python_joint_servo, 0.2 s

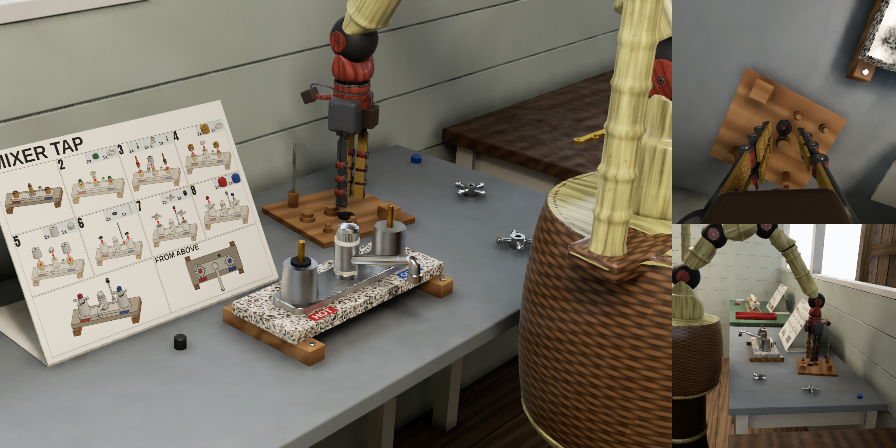R joints -7 34 31 81 0 34 157, 638 75 63, -1 0 -100, -50 87 0, 39. Torso joints 294. Base. Camera -808 1242 810, 72 -57 -40, -60 -80 4
arm.servo_j([-0.122, 0.596, 0.541, 1.420, -0.003, 0.586, 2.742])
arm.gripper.move(0.039)
torso.move(0.294)
base.move(0.000, 0.000, 0.000)

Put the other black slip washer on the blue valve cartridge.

arm.servo_j([-0.123, 0.618, 0.548, 1.410, -0.003, 0.567, 2.742])
